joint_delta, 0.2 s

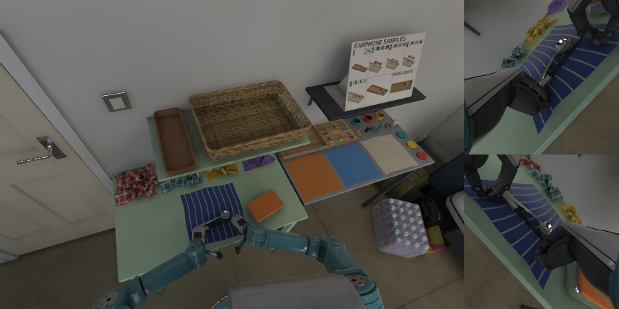R joints 36 28 -63 110 7 -76 56, 449 -80 14, 0 -1 -100, 98 18 0, 0, tips 15 44 122, 20 53 124, 4 53 123. L joints 54 34 -85 111 13 -72 75, 451 92 14, 0 0 -100, -99 16 0, 1, tips 15 -40 123, 21 -56 125, 4 -56 125. Torso joints 279. Base. Camera 156 110 1095, 53 -23 -81, -32 -95 6

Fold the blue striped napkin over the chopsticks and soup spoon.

R500500500499500500500500t501505498i500495498m500499500 L500500500499500501500499t502490497i500505498m501502498 B500500500
